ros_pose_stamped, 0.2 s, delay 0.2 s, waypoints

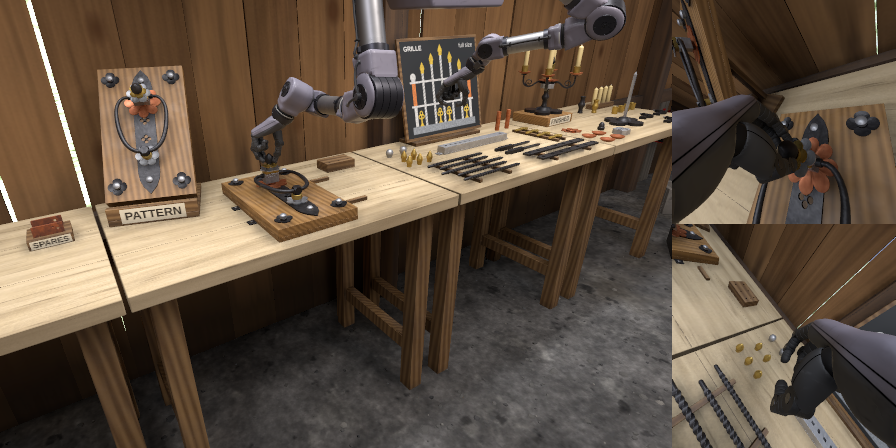R 230 -300 1033, 0 0 -100, 90 43 0, 14, tips 16 26 108, 23 66 110, 5 43 74, -11 40 66, -27 38 59. L 318 362 946, 1 2 -100, -78 -63 -2, 20, tips 15 -29 124, 22 -65 126, 5 -63 125, -11 -40 62, -27 -37 56. Base. Camera -871 847 1323, 77 -46 -43, -53 -85 -3
right_pose: {position: {x: 0.2298, y: -0.3003, z: 1.0326}, orientation: {x: -0.536, y: -0.845, z: -0.002, w: 0.001}}
right_gripper: {position: 0.0138}
right_thumb: {thumb_x: 0.0156, thumb_y: 0.0260, thumb_z: 0.1085}
right_index: {index_x: 0.0226, index_y: 0.0662, index_z: 0.1101}
right_middle: {middle_x: 0.0050, middle_y: 0.0433, middle_z: 0.0741}
right_ring: {ring_x: -0.0113, ring_y: 0.0399, ring_z: 0.0656}
right_little: {little_x: -0.0271, little_y: 0.0377, little_z: 0.0593}
left_pose: {position: {x: 0.3181, y: 0.3624, z: 0.9461}, orientation: {x: -0.902, y: 0.432, z: 0.001, w: 0.013}}
left_gripper: {position: 0.0201}
left_thumb: {thumb_x: 0.0146, thumb_y: -0.0286, thumb_z: 0.1241}
left_index: {index_x: 0.0220, index_y: -0.0646, index_z: 0.1256}
left_middle: {middle_x: 0.0050, middle_y: -0.0628, middle_z: 0.1247}
left_ring: {ring_x: -0.0114, ring_y: -0.0402, ring_z: 0.0624}
left_little: {little_x: -0.0271, little_y: -0.0374, little_z: 0.0563}
base: {forward: 0.0000, left: 0.0000, turn_left: 0.000}

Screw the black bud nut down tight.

right_pose: {position: {x: 0.2305, y: -0.2999, z: 1.0322}, orientation: {x: -0.536, y: -0.844, z: -0.002, w: 0.000}}
right_gripper: {position: 0.0147}
right_thumb: {thumb_x: 0.0155, thumb_y: 0.0256, thumb_z: 0.1082}
right_index: {index_x: 0.0231, index_y: 0.0662, index_z: 0.1101}
right_middle: {middle_x: 0.0050, middle_y: 0.0433, middle_z: 0.0742}
right_ring: {ring_x: -0.0115, ring_y: 0.0399, ring_z: 0.0657}
right_little: {little_x: -0.0266, little_y: 0.0377, little_z: 0.0584}
left_pose: {position: {x: 0.3174, y: 0.3622, z: 0.9471}, orientation: {x: -0.623, y: 0.782, z: -0.009, w: 0.009}}
left_gripper: {position: 0.0056}
left_thumb: {thumb_x: 0.0170, thumb_y: -0.0495, thumb_z: 0.1174}
left_index: {index_x: 0.0210, index_y: -0.0516, index_z: 0.1216}
left_middle: {middle_x: 0.0050, middle_y: -0.0530, middle_z: 0.1209}
left_ring: {ring_x: -0.0114, ring_y: -0.0402, ring_z: 0.0582}
left_little: {little_x: -0.0271, little_y: -0.0376, little_z: 0.0537}
base: {forward: -0.0001, left: 0.0003, turn_left: 0.000}
